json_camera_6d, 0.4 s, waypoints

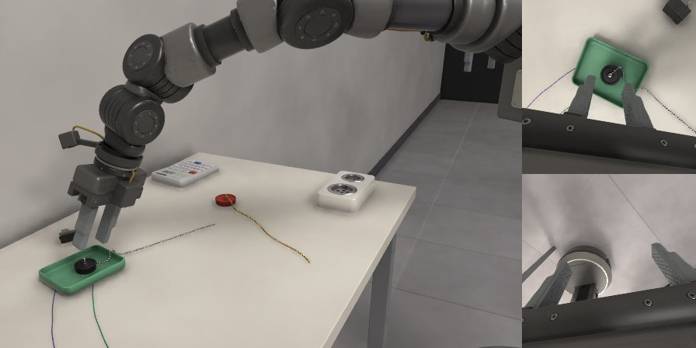R 705 -347 1567, 1 94 35, 85 -19 49, 110. L -266 99 765, -37 89 25, 43 -8 90, 38. Base. Camera 421, -1 -94 -35
{"right": {"position": [0.705, -0.347, 1.567], "rotation": [-0.528, -0.291, 0.798, 0.849, -0.195, 0.491], "gripper": 0.110}, "left": {"position": [-0.266, 0.099, 0.765], "rotation": [-0.825, -0.441, 0.353, 0.428, -0.079, 0.900], "gripper": 0.038}, "base": [0.000, 0.000, 0.000]}

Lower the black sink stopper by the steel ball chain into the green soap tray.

{"right": {"position": [0.705, -0.347, 1.568], "rotation": [-0.528, -0.291, 0.798, 0.849, -0.194, 0.491], "gripper": 0.110}, "left": {"position": [-0.245, 0.031, 0.744], "rotation": [-0.823, -0.443, 0.355, 0.429, -0.078, 0.900], "gripper": 0.080}, "base": [0.000, 0.000, 0.000]}
